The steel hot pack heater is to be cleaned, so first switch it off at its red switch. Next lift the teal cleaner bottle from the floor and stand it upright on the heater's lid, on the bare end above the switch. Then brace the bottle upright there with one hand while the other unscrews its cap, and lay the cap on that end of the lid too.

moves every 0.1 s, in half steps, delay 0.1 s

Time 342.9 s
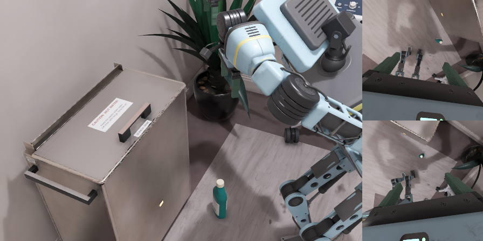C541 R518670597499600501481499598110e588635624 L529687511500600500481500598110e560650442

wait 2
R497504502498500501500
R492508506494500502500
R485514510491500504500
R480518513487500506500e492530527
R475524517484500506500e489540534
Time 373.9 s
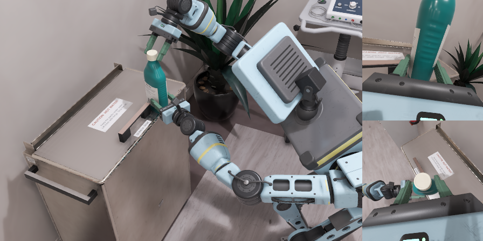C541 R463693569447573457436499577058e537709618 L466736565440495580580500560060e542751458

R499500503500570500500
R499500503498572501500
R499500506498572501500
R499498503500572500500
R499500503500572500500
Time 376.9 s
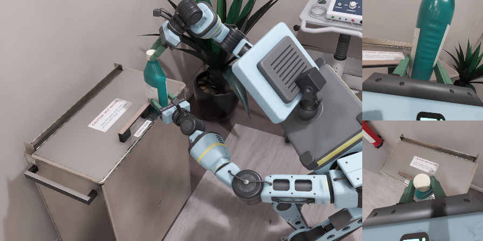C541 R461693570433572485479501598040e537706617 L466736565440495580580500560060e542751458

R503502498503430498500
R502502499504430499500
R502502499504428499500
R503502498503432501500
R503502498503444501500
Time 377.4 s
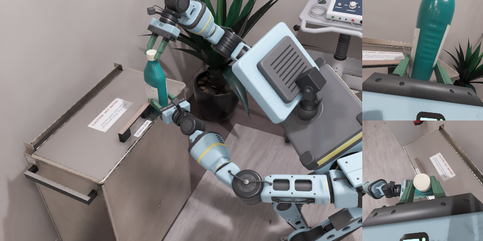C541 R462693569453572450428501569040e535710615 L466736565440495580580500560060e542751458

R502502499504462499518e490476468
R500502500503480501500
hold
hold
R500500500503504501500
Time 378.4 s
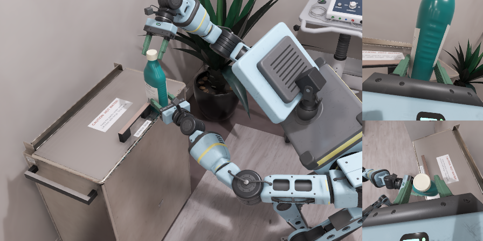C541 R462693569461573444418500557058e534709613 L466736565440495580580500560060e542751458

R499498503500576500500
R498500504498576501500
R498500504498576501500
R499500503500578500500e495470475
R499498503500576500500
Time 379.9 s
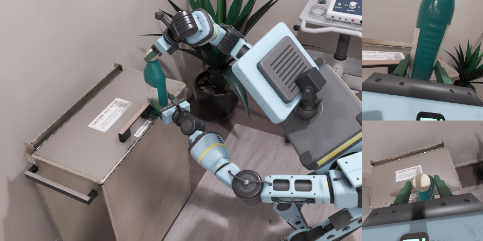C541 R462693571440573534549500587058e533697602 L466737565440495580580500560060e542751458

R500500500498498497460
R500500500499498498460
R500500500500500500490
R500500500500500500490 L501500497501500502510
R500500500500500500490 L501500497501500502507
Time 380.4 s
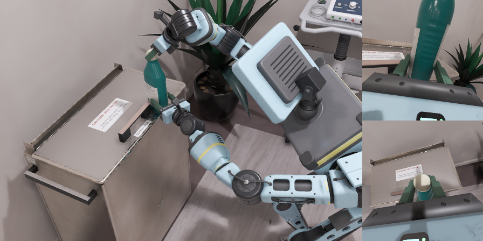C541 R461693571441574533549500587040e533697601 L466736565440495580580500560060e542751458

R502498499
R502494499
R500488500
R496488505 L500498500
R493488512501500502500 L499498498
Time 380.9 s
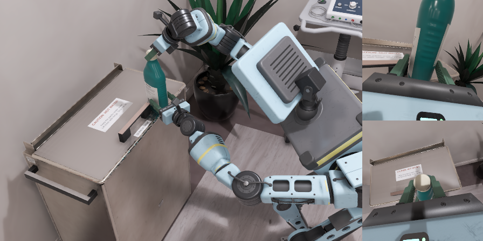C541 R461693571442574533549500587040e533697601 L465737565440494580580500560067e542752458

R488490518502500503500 L496500498
R485488520 L496500498500500500492
R487488516501500504500 L498500497
R493492512 L498498497500500500491
R497500507501500502500
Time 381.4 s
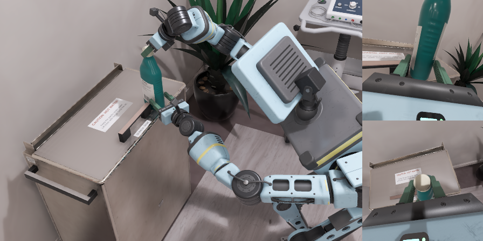C541 R457691576441573533549500587040e533697601 L465737564440494580580500560059e542751458

R499506503 L500500500500500500492
R502506499
R503502498 L502500499500500500487
R505498497
hold
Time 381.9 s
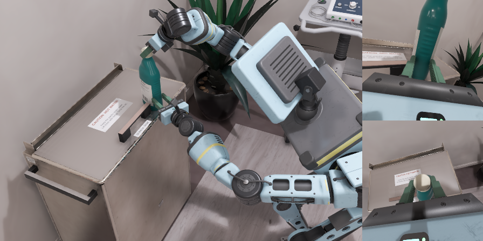C541 R457693577440572534549500587040e533698603 L464736564441494580580500559030e542751458

hold
hold
hold
R502500499499490498500 L500500500500500500491
R502500499501480497500
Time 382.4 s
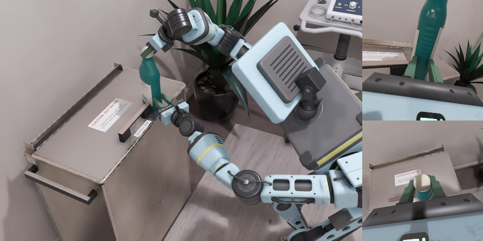C541 R457693577440572534549500587040e533698603 L465737564441494580580500559029e542751458

R503500501501466497500
R503500498499458498500
R503500498499462498500 L498500501
R502500496501474497500
R501500497501486497500
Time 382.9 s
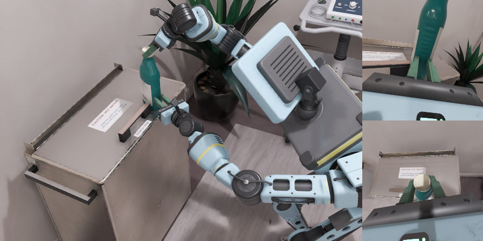C541 R457693576432572515522500598040e535702610 L465737564441494580581500559020e542751457

hold
hold
hold
R502496499499498498500 L500500500500500500530
R503494498499494498500
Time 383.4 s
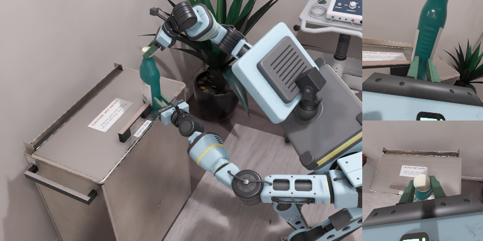C541 R457693576432572512516499599040e535703611 L465737564441494580581500559020e542750458

R505492497499490498500
R507492496498486501500
R507492496499484503500e509502513
R505494497499486503500e509502513 L502498499500500500494
R503496498501492502500
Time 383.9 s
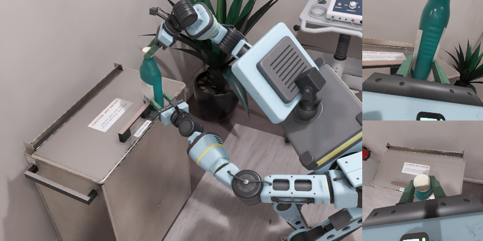C541 R457693575432573504506500600040e536704613 L464737564441494580581500559050e542750457

R503500498
L502500499500500500488
R503500501
hold
hold
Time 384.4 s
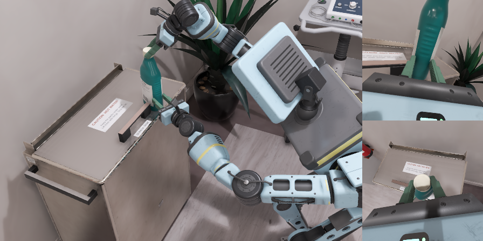C541 R458693575431572502502499600040e537704614 L465737564441494581581500559034e542750457

hold
hold
R502500499499490498500 L498498501500498500496
R502500499499478498500
R502500499497464499500
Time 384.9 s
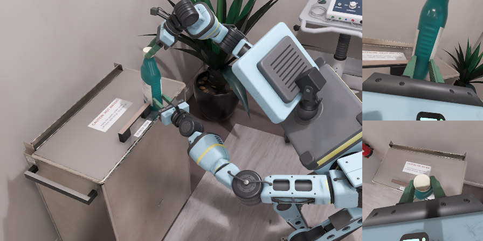C541 R458693575431572502501499600040e537704615 L465737564441495580581500559032e542751457

R502500496499454498500e499526513 L498500501500500500496
R502500496498450497500
R502500496498448497500
R502500496498446497500
R501500497499448498500
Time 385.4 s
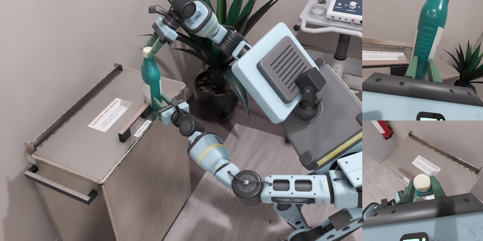C541 R458693575436572473460499592040e537709617 L465737564441495580580500559026e542751457

R502500496500450500500
R503500498500452500500
R502500499500460500500
R501500497500472500500
R501494497501486502500
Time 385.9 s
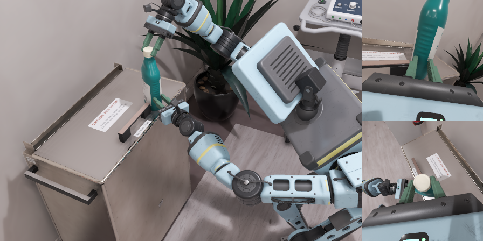C541 R459693574455572448424500565040e534709614 L465737564441495580580500560026e542751457

R500490500
R500492500502500499500
hold
hold
hold
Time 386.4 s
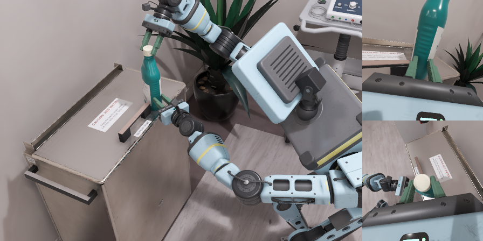C541 R458691574458573445420499560040e533708611 L465737564440495580580500560025e542751457

R498498501 L500500500500500500496
R494494502 L500500500500500500492
R493488500
R494484499
R496476498
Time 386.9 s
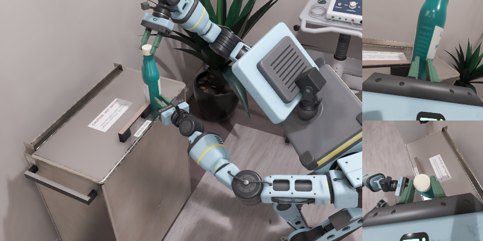C541 R458690574458573445420500560040e533706610 L465737564440495580580500560017e542751457

R498472501
R501480516
R500494536
R500498565500502500500
R500500587500504500500 L503500501500500500514
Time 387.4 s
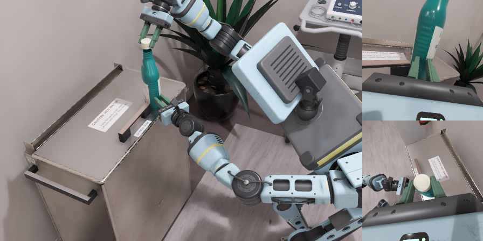C541 R457685578458573445420499560040e533701606 L465737564440495580580500560017e542751457

R504518592e520500530 L514500500500504500500
R502548585500504500500 L524502500500506500537
R500578558 L532504508500510500500
R499600527500502500500 L536508514500512500540
R500608507500502500500 L537506516500514500528
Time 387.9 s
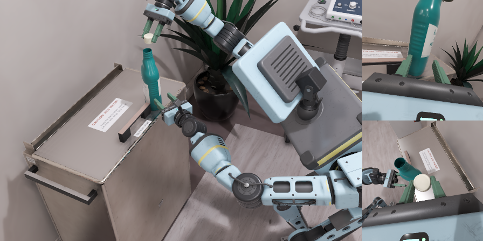C541 R458692598457572446422500563040e537707616 L468737564443495582582500557052e541751455

R501608502499502498500e533576557 L537506516500514500537
R502608499499502498500e538562554 L534504515500514500500
R502610499 L529506514500512500500
R500608500498502501500 L515502512
R500606500 L503500508
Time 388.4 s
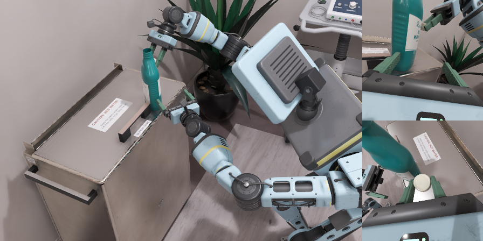C541 R458724599456573448424500564040e546727631 L478739569454495589589500546110e541749452

R500594500499502498500 L496500508
R500580500 L494500509
R500564500 L494500509
R501550502 L494500509
R500534500 L496500508
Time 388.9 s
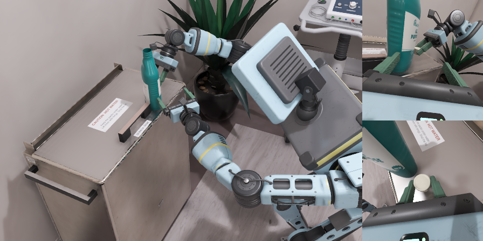C541 R458746600455573448425500566040e553736637 L478739571455495589589500545110e541748455

R500522500
R500512500 L499500503
R500506500500500500500 L499500503500502500500
hold
hold
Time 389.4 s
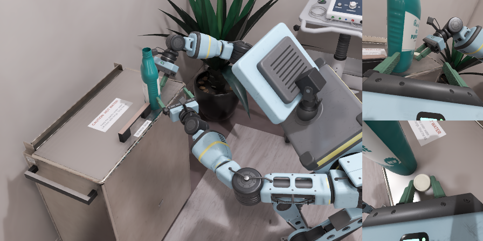C541 R458752600454572448425500566040e555737638 L477739572455495589589500545110e541747456

R500504500502500499510
R500500500502500499522 L500500500
R500500500 L504498492
R502498499 L513498484
R507488507 L522496471
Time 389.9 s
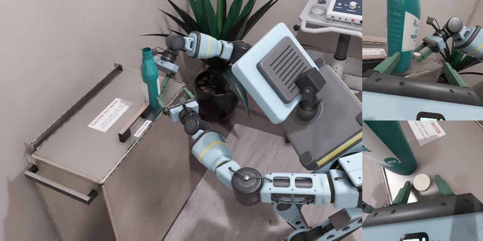C541 R458752600454572448425500566062e555737638 L478739572455495589589500545110e541747455

R515474519 L528496459
R527454533e519482511 L536494449
R536440543e523478513 L541492446
R540434548 L539492450
R537438545 L533496459
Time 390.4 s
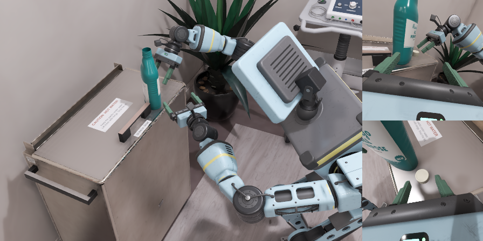C541 R463743606454572448425500566062e558734640 L486737560455495589589500545110e541754441

R528452534 L522496471
R520468523 L514496481
R509486511 L506500491e503512493
R502496503 Le502510499
hold
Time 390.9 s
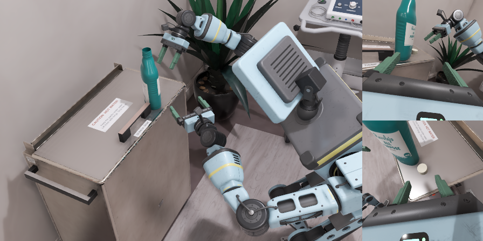C541 R470732614455572448425500566062e561732642 L491736553455495589589500545110e543757433

hold
hold
hold
hold
hold
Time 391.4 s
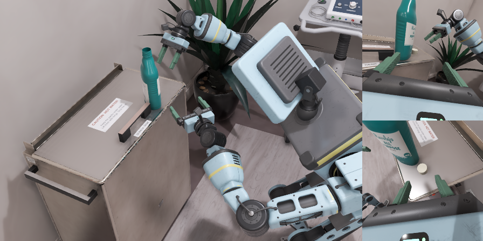C541 R470732614455572448425500566062e561732642 L491736553456495589590500545110e543758433

hold
hold
hold
hold
hold
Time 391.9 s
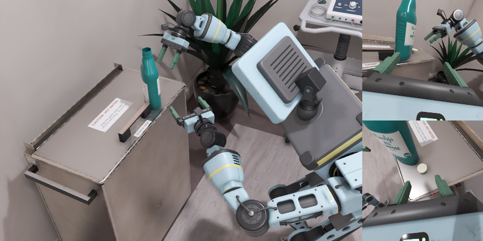C541 R470732614455572448425500566062e561732642 L491736553456495589590500545110e543758433

done
